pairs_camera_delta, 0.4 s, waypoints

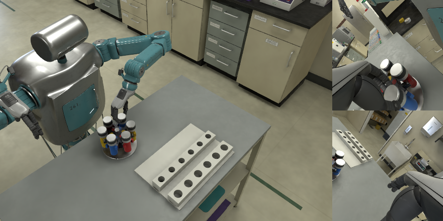R -467 53 931, 0 71 70, 82 40 -41, 96, tips 15 -12 123, 21 106 124, 4 106 125. L -198 23 1218, 0 72 69, 54 -58 60, 32, tips 16 -23 124, 21 -71 126, 4 -69 125. Base. Camera 1016, 1 -71 -70

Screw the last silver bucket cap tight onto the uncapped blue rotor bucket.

R: position x=+0 y=+0 z=+0 rotation rx=+0.0 ry=+0.0 rz=+0.0 thumb thumb_x=+0 thumb_y=+0 thumb_z=+0 index index_x=+0 index_y=+0 index_z=+0 | L: position x=-1 y=+1 z=+0 rotation rx=+0.2 ry=+33.7 rz=+34.1 grip=-15 thumb thumb_x=+0 thumb_y=-17 thumb_z=-4 index index_x=-1 index_y=+13 index_z=-3 middle middle_x=+1 middle_y=+5 middle_z=-1
